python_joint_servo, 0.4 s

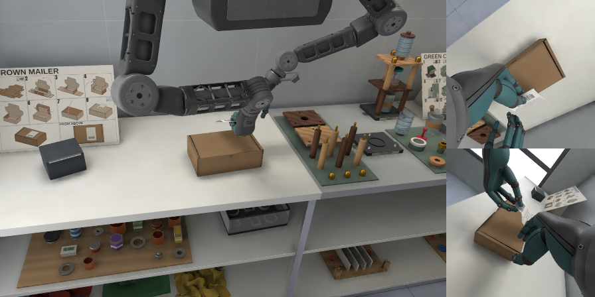R joints 7 61 -75 125 38 -32 -23, 151 -111 149, -4 1 -100, 7 100 1, 41, tips 15 19 124, 21 74 125, 4 75 125, -12 75 122. L joints -20 23 -84 111 -49 -82 -96, 101 2 169, 93 -7 -37, 37 -3 93, 0, tips 15 -40 124, 21 -50 125, 4 -52 125, -12 -47 122. Torso joints 611. Base. Camera -872 456 762, 77 -33 -55, -37 -93 5
right.servo_j([0.117, 1.063, -1.313, 2.189, 0.669, -0.564, -0.398])
right.gripper.move(0.041)
right.move_thumb(0.015, 0.019, 0.124)
right.move_index(0.021, 0.074, 0.125)
right.move_middle(0.004, 0.075, 0.125)
right.move_ring(-0.012, 0.075, 0.122)
left.servo_j([-0.347, 0.395, -1.461, 1.933, -0.847, -1.437, -1.679])
left.gripper.move(0.000)
left.move_thumb(0.015, -0.040, 0.124)
left.move_index(0.021, -0.050, 0.125)
left.move_middle(0.004, -0.052, 0.125)
left.move_ring(-0.012, -0.047, 0.122)
torso.move(0.611)
base.move(0.000, 0.000, 0.000)

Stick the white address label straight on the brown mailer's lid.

right.servo_j([0.108, 1.052, -1.311, 2.188, 0.651, -0.571, -0.387])
right.move_index(0.021, 0.075, 0.125)
left.servo_j([-0.350, 0.380, -1.429, 1.903, -0.789, -1.422, -1.663])
left.move_thumb(0.018, -0.067, 0.111)
left.move_index(0.019, -0.035, 0.118)
left.move_middle(0.005, -0.044, 0.120)
